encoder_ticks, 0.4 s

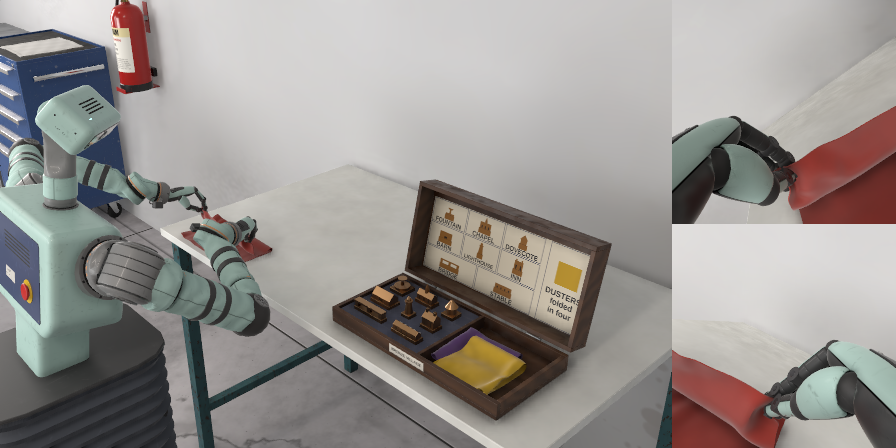R joints 59 16 -54 98 15 -77 107, 562 108 58, 41 45 -80, 89 -1 45, 0, tips 13 36 105, 20 42 105, 5 40 106. L joints 48 91 -60 113 7 -25 114, 563 337 58, 44 -26 -86, -89 0 -45, 0, tips 13 -45 100, 19 -47 105, 4 -44 105. Torso joints 202. Base. Camera -414 -1411 953, 58 69 -43, 76 -66 -3
2718,2227,1430,3158,2223,1175,3261,0,13,36,105,20,42,105,5,40,106,2595,3080,1365,3334,2126,1763,3343,0,13,-45,100,19,-47,105,4,-44,105,202,0,0,2048

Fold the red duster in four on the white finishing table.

2695,2224,1412,3177,2167,1171,3273,0,14,57,97,16,29,100,4,33,102,2502,3074,1438,3355,2022,1741,3415,0,17,-64,87,16,-26,95,4,-35,100,202,0,0,2048
